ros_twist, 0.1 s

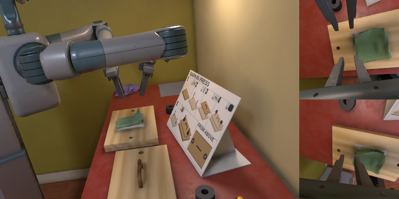R 529 -57 170, -20 32 -92, -51 -84 -18, 31. L 439 -3 171, 19 9 -98, -51 -84 -18, 31. Base. Camera -16 -1062 565, 47 81 -36, 83 -54 -14

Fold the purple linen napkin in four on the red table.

right_twist: {linear: {x: 0.000, y: 0.000, z: 0.000}, angular: {x: 0.00, y: 0.00, z: 0.00}}
right_gripper: {position: 0.031}
left_twist: {linear: {x: 0.000, y: 0.000, z: 0.000}, angular: {x: 0.00, y: 0.00, z: 0.00}}
left_gripper: {position: 0.031}
cmd_vel: {linear: {x: 0.135, y: 0.160}, angular: {z: 0.00}}
